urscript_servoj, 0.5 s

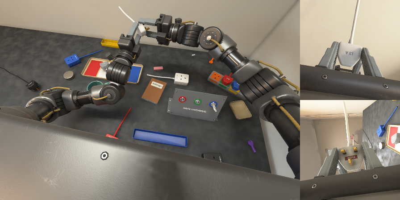R joints 63 7 -61 69 -29 17 -48, 639 158 275, 15 99 -5, 18 -8 -98, 49. L joints 34 31 -68 118 62 -33 -77, 614 177 268, 98 -10 18, -18 8 98, 48. Torso joints 750. Base. Camera 114 14 627, 47 10 -88, 21 -98 0
servoj([1.0991, 0.1267, -1.0679, 1.1996, -0.5057, 0.3001, -0.8387]) # right
rq_move(142) # right
servoj([0.5942, 0.5342, -1.1926, 2.0653, 1.0832, -0.5722, -1.3406]) # left
rq_move(143) # left
set_torso([0.750])
set_base([0.000, 0.000, 0.0000])

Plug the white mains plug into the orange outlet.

servoj([1.0920, 0.1565, -1.0599, 1.2339, -0.5125, 0.2989, -0.8310]) # right
rq_move(100) # right
servoj([0.5944, 0.5365, -1.1919, 2.0652, 1.0809, -0.5723, -1.3382]) # left
rq_move(173) # left
set_base([0.000, 0.000, -0.0002])
